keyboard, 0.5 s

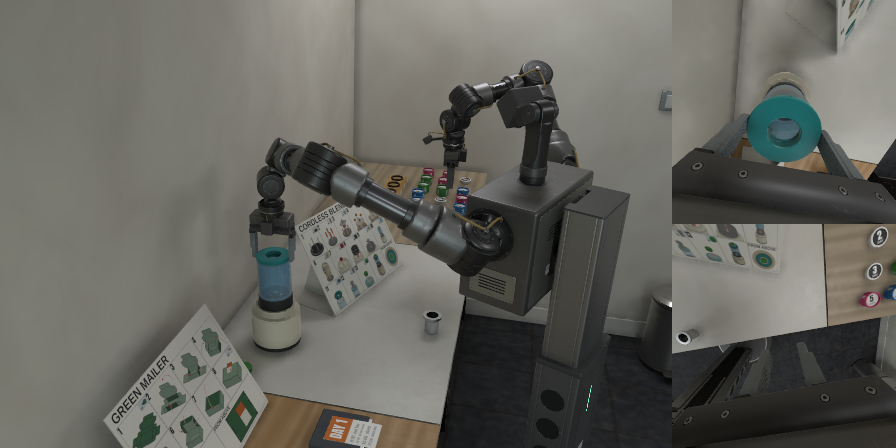R 370 768 2002, 0 100 0, 22 0 98, 36. L -169 818 1589, 0 100 0, 96 0 -26, 93. Base. Camera 1092, 0 42 91, 100 0 0

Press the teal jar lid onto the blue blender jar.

L> d1 f5 s1 x10
